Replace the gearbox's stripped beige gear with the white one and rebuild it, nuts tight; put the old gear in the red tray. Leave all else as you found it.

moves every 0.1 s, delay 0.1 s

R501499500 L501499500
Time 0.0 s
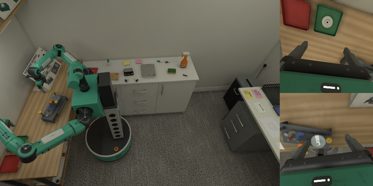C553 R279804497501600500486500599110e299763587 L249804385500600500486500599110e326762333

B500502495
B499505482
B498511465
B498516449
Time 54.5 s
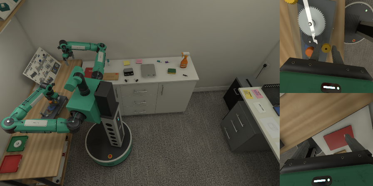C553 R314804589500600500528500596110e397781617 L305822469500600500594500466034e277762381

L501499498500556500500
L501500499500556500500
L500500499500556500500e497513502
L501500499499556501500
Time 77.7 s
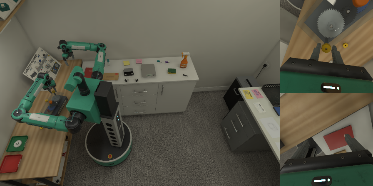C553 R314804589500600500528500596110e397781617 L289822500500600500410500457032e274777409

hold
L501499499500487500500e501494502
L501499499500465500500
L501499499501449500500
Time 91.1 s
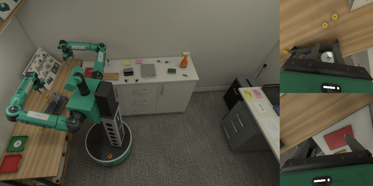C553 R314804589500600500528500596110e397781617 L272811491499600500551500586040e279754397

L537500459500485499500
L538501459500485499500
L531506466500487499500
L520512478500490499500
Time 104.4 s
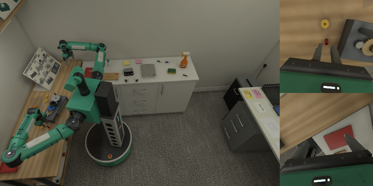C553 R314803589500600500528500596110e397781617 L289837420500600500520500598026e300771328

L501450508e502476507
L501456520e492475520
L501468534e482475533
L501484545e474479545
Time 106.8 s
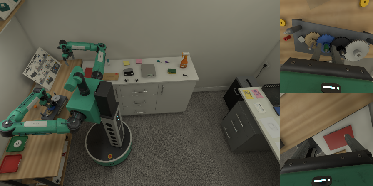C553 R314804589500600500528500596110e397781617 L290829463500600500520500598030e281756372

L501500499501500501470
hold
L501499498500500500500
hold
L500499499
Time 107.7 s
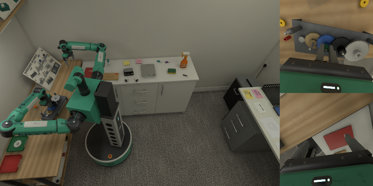C553 R314804589500600500528500596110e397781617 L290829463500600500520500598014e281756372

L501472499
L501470497
L500472484
L498477470
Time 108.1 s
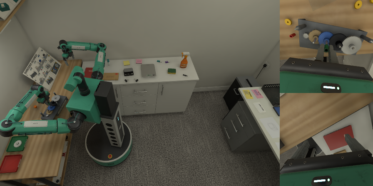C553 R314804589500600500528500596110e397781617 L290817462500600500521500598014e283751370

L497487455
L496495447e519508451
L496499444e523511448
L497500444e526513449
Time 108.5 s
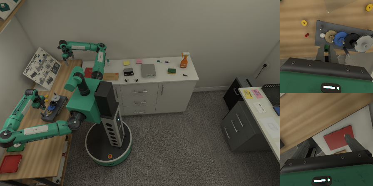C553 R314803589500600500528500596110e397781617 L288813443500600501521499598014e290752353

L497503444
L496508445
L496518449
L496528454
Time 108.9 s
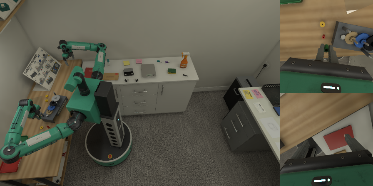C553 R314803589500600500528500596110e397781617 L286815421500600501521499598014e301760331

L497539466
L499548477e511524484
L500553488e503519493
L500552496e496516500
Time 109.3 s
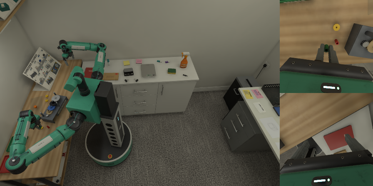C553 R314803589500600500528500596110e397781617 L285833408500600500521500598014e309771319

L500544499
L501533500
L502523499
L501515499
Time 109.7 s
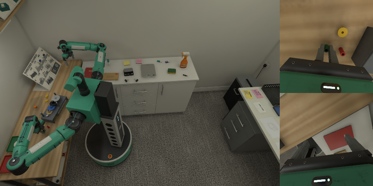C553 R314803589500600500528500596110e397781617 L285850408500600500520500598014e308778319

L501507500
hold
L501501500
hold
L501501499500500500512
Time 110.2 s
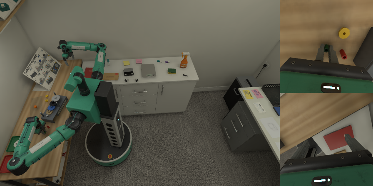C553 R314803589500600500528500596110e397781617 L285853408500600500520500598014e307779319

hold
hold
hold
L501497500
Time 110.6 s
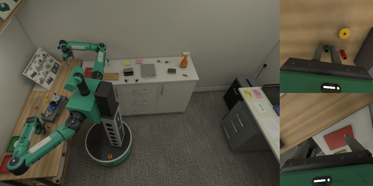C553 R314804589500600500528500596110e397781617 L285853408500600500521500598026e307779319

L501487500
L500475500500500500510
L500461500
L501452500e505482500
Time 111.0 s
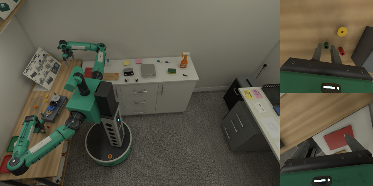C553 R314803589500600500528500596110e397781617 L285846408500600500520500598036e308778319

L502448504e502477504
L503449511
L504454522
L504461533
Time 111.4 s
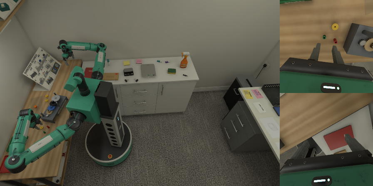C553 R314803589500600500528500596110e397781617 L285825411499600500521500598036e309770320

L505472543
L507483548e471474543
L508492551e471477547
L507496552e472481550
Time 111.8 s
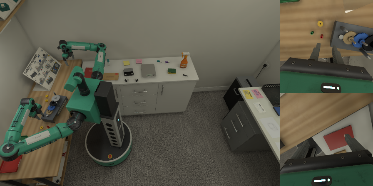C553 R314804589500600500528500596110e397781617 L288815429500600500520501598036e299759334

L507499552e474485552
L507500552e477488552
L508500552e480490553
L508499552e483492553
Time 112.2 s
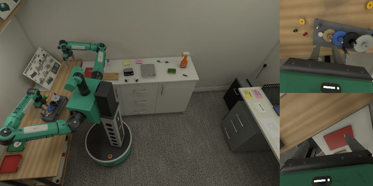C553 R314804589500600500528500596110e397781617 L290815451500600499520501598036e288751356

L507499552e487492554
L507500551
L507500550
L506501547
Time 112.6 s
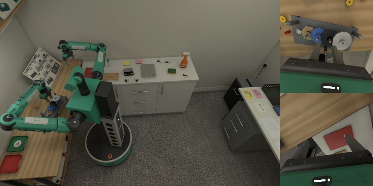C553 R314804589500600500528500596110e397781617 L294815473500600499520501598036e283748379

L505508534
L503513518
L501510505
Le500500502
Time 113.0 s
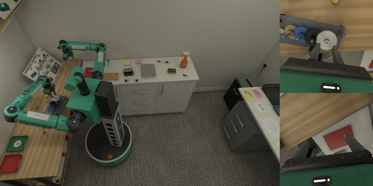C553 R314804589500600500528500596110e397781617 L295818486500600499520501598036e281749395

hold
hold
L500506499
L500513499
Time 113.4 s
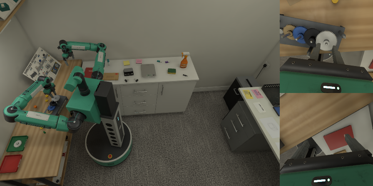C553 R314803589500600500528500596110e397781617 L295819486500600500520500598036e281749395

L500517499
L501515499
L501512499
L501508499
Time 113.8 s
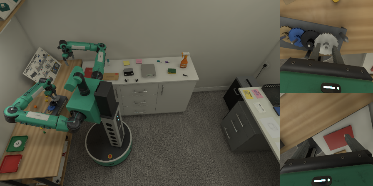C553 R314804589500600500528500596110e397781617 L295826486500600500520500598036e280752396

L501505499
hold
hold
L501499499501500500464
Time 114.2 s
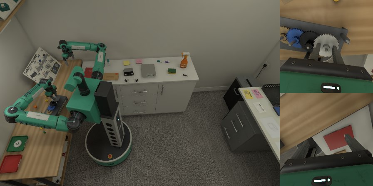C553 R314804589500600500528500596110e397781617 L295828486500600500520500598036e279753397

hold
hold
hold
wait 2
L501489499
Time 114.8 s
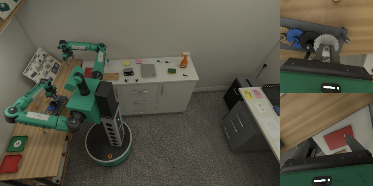C553 R314804589500600500528500596110e397781617 L295828486500600500520500598020e279753396

L501478499
L501470499e506485497
L501469501
L503470512
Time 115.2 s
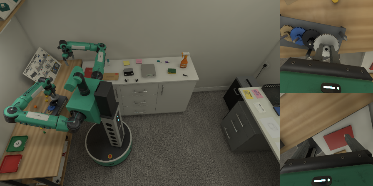C553 R314804589500600500528500596110e397781617 L295821486500600500520500598020e281750395

L504476525
L506485540
L508495548e506500550
L509502551e508503553
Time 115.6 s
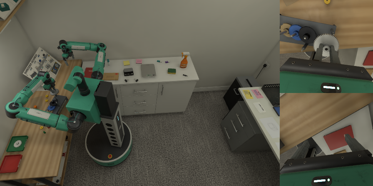C553 R314804589500600500528500596110e397781617 L296811496500600500520500598020e283746405

L508508550e508508552
L507519544e506515547
L506530537e505520541
L504541526e501525531
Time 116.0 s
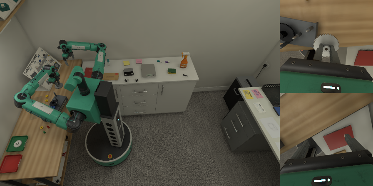C553 R314803589500600500528500596110e397781617 L299815517500600500520500598020e286749426

L502548515e498526522
L501551505e495527514
L501550500e495526510
L500542498e495524507
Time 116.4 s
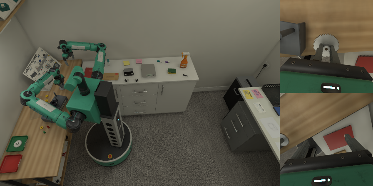C553 R314804589500600500528500596110e397781617 L301835525500600500520500598020e286759435

L500531499e497519506
L501520499e499512506
L501513498
L501505498
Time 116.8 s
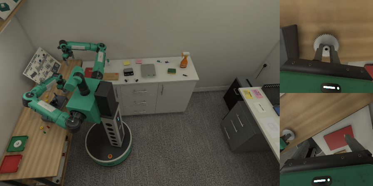C553 R314804589500600500528500596110e397781617 L300850525500600500520500598020e285766438

L501501498
hold
hold
L501501499500500500512
hold
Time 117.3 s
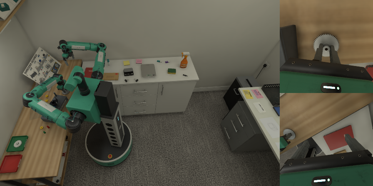C553 R314804589500600500528500596110e397781617 L300851525500600500520500598020e285767438

hold
hold
L500491499
L500479499
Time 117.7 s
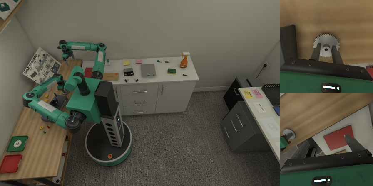C553 R314804589500600500528500596110e397781617 L301852525500600500520500598032e285767438

L501465499
L501452498e505477494
L501445494e505474491
L499444488e504473485
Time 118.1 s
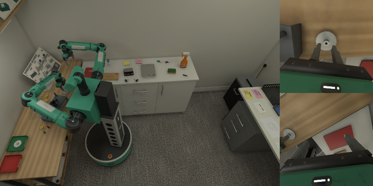C553 R314804589500600500528500596110e397781617 L300839525500600500520500598032e286761436

L497451477e500476476
L495460464e497479465
L494473453e493485456
L493485446e492490450
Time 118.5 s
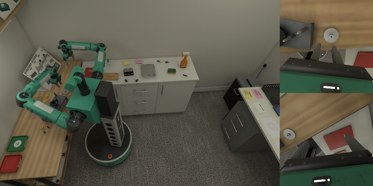C553 R314804589500600500528500596110e397781617 L299818517499600501520499598032e286750425

L493494444e492495448
L492499443e494499447
L492500443e496502446
L492500443e499503446
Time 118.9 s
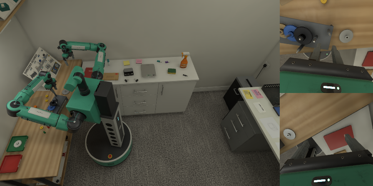C553 R314804589500600500528500596110e397781617 L296814494499600501520499598032e283747402

L494505452e500505455
L496513468
L499514485
L500508495
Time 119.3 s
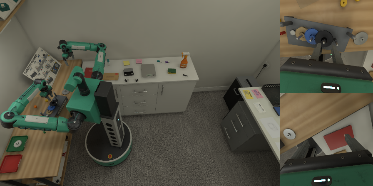C553 R314803588500600500528500596110e397781617 L293817475500600501520499598032e282748383

hold
hold
hold
L501506498
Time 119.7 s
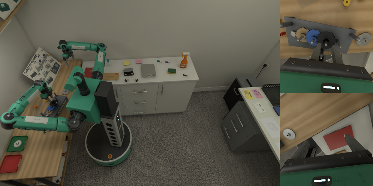C553 R314804589500600500528500596110e397781617 L292819474500600500520500598032e282749383

L501514498
L501518498
L501518499
L501514499
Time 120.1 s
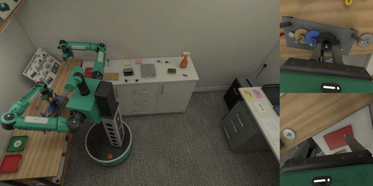C553 R314804589500600500528500596110e397781617 L292824474500600500520500598032e281752383

L501509499
L501504499
L501502499
hold
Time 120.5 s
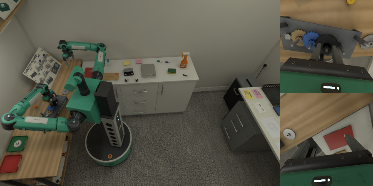C553 R314804589500600500528500596110e397781617 L292828474500600500520500598032e280754384

L501500499500500500468
hold
hold
hold
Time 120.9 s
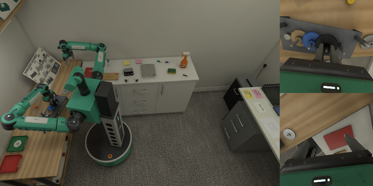C553 R314804589500600500528500596110e397781617 L292829474500600500520500598019e279754384

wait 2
L500491499
L500483499
L501477499e505488498
L501475498
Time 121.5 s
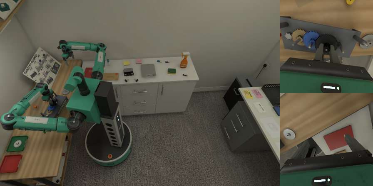C553 R314804589500600500528500596110e397781617 L292826474500600500520500598019e280753383

L501473498
L500474501
L495474512
L490477525
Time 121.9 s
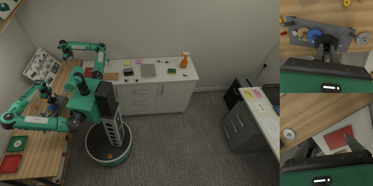C553 R314804589500600500528500596110e397781617 L292816474500600500520500598019e282748382

L485486537
L482494545e498501546
L480499549e499504550
L479499549e500507551
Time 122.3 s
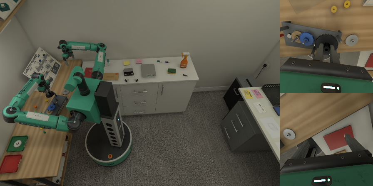C553 R314804589500600500528500596110e397781617 L286810489500600500520500598019e282747396

L480501549e501511551
L480506547e503514550
L482518543e503519547
L485529536e501525541
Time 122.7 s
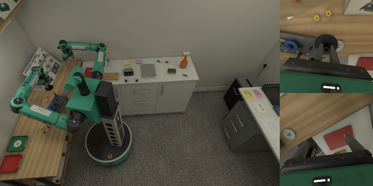C553 R314804589500600500528500596110e397781617 L278811510500600500520500598019e283751417

L490541524e498527529
L494549512e496528518
L498553504e494529510
L500552500e494529507
